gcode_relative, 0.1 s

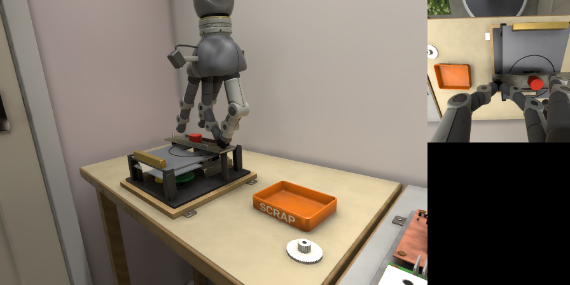R 549 -110 924, 0 1 -100, 30 96 1, 3, tips 0 -14 175, 30 107 171, 0 12 178, -30 108 170. Camera 138 -383 1028, 79 56 -25, 57 -82 -7

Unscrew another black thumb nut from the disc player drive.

G91 G1 X-0.7 Y0.3 Z0.1 A0.0 B0.0 C10.7 S0.0
